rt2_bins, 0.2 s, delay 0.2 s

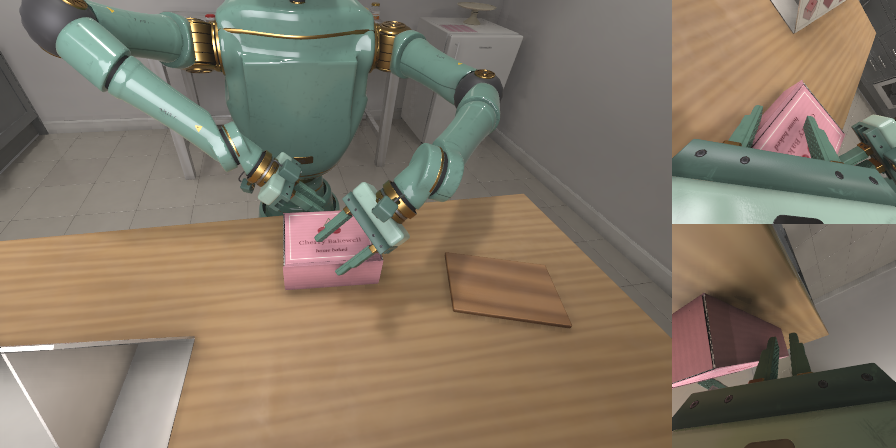R 466 -4 56, 17 77 -62, -95 30 11, 16. L 624 -3 81, 3 -72 -70, -85 -39 37, 58. Base. Camera 996 -90 491, -72 17 -67, 19 98 5

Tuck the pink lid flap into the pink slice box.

0 125 97 138 126 126 136 144 108 160 134 136 113 135 93 128 128 128
